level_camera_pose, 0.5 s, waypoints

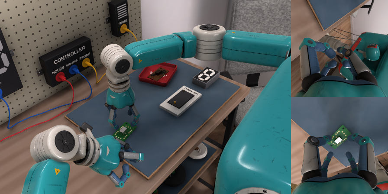R -89 625 645, 0 100 0, 85 0 -53, 56, tips 0 -35 123, 35 0 123, 0 35 123, -35 0 124. L -45 559 435, 66 67 35, 9 -52 85, 6, tips 0 0 123, 20 0 91, 0 -19 91, -20 0 91. Base. Camera 696, -2 64 77, 100 3 0
R478656411500600500585500447056t500500500i500500500m500500500r500500500 L489640359566567535509448585006t500500500i500500500m500500500r500500500 B500500500

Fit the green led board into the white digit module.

R477657410500600499585500447053t500503500i498500500m500498500r503500500
